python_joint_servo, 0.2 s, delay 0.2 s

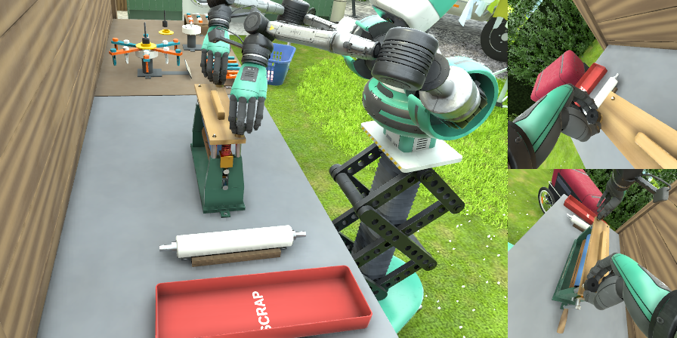R joints 112 47 -90 82 122 -73 -44, 555 -146 239, 1 -1 -100, 20 98 0, 23, tips 14 28 124, 22 65 125, 3 67 126, -12 59 122, -28 60 109. L joints 130 25 -112 87 87 -104 120, 560 152 240, 0 -1 -100, -39 -92 1, 23, tips 14 -28 124, 21 -66 125, 4 -66 125, -12 -61 122, -27 -63 110. Torso joints 220. Base. Camera 742 957 664, -23 -80 -55, -97 22 8
right.servo_j([1.962, 0.821, -1.572, 1.433, 2.135, -1.280, -0.765])
right.gripper.move(0.023)
right.move_thumb(0.014, 0.028, 0.124)
right.move_index(0.022, 0.065, 0.125)
right.move_middle(0.003, 0.067, 0.126)
right.move_ring(-0.012, 0.059, 0.122)
right.move_little(-0.028, 0.060, 0.109)
left.servo_j([2.274, 0.431, -1.954, 1.515, 1.525, -1.814, 2.095])
left.gripper.move(0.023)
left.move_thumb(0.014, -0.028, 0.124)
left.move_index(0.021, -0.066, 0.125)
left.move_middle(0.004, -0.066, 0.125)
left.move_ring(-0.012, -0.061, 0.122)
left.move_little(-0.027, -0.063, 0.110)
torso.move(0.220)
base.move(0.000, 0.000, 0.000)

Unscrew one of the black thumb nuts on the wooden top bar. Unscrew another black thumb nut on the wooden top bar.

right.servo_j([1.909, 0.651, -1.508, 1.148, 2.249, -1.590, -1.250])
right.move_thumb(0.014, 0.027, 0.124)
right.move_index(0.022, 0.067, 0.126)
right.move_middle(0.003, 0.068, 0.126)
right.move_little(-0.027, 0.060, 0.109)
left.servo_j([2.283, 0.252, -2.079, 1.246, 1.766, -1.946, 2.395])
left.move_thumb(0.013, -0.027, 0.124)
left.move_index(0.021, -0.067, 0.125)
left.move_middle(0.004, -0.068, 0.125)
left.move_ring(-0.012, -0.060, 0.122)
